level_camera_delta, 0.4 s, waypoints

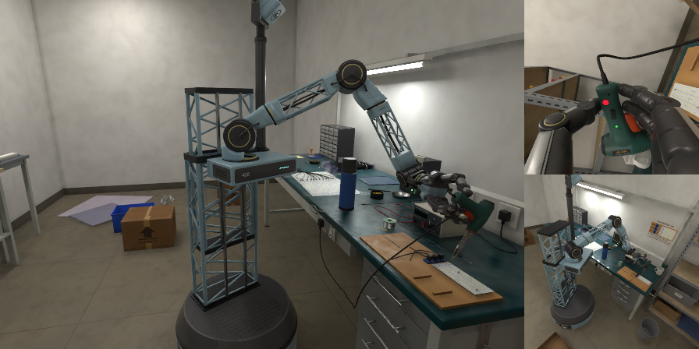R 626 309 883, 11 4 -99, -20 98 2, 32, tips 0 -27 176, 30 19 177, 0 28 177, -30 62 178. Base. Camera 548, 0 25 97, 100 0 0

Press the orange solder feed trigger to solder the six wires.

R500499500500500500486t500525491i500481492m500480493r500500500
